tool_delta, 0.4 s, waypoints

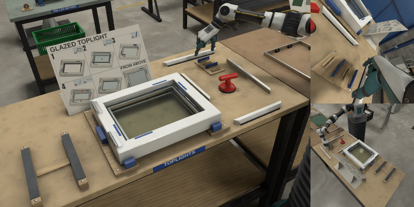R 210 749 1381, -9 98 17, -89 0 -45, 58, tips 15 -3 124, 15 96 126, 6 44 74, -10 40 66, -22 39 59. Base. Camera 1697, -4 61 79, 100 6 0

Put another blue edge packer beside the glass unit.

R501499506500500500497t500503501i500497501m500500499r500500500l500500500 B500500500
